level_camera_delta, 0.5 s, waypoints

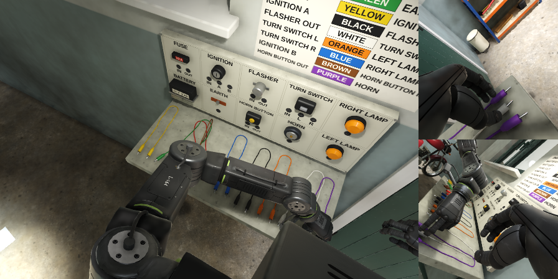R 440 693 163, -26 87 43, -64 -49 60, 21, tips 13 23 105, 20 56 106, 5 56 105, -8 34 56, -18 33 50. L 297 829 195, 0 100 0, -87 0 49, 21, tips 13 -23 105, 20 -56 106, 5 -57 106, -8 -34 53, -18 -33 47. Base. Camera 868, -1 84 54, 100 1 0

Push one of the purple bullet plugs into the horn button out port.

R500500500500500500499t500500500i500500500m500500500r500500500l500500500 L501481500500500500501t500501500i500500500m500500500r500500502l500500501 B500500500
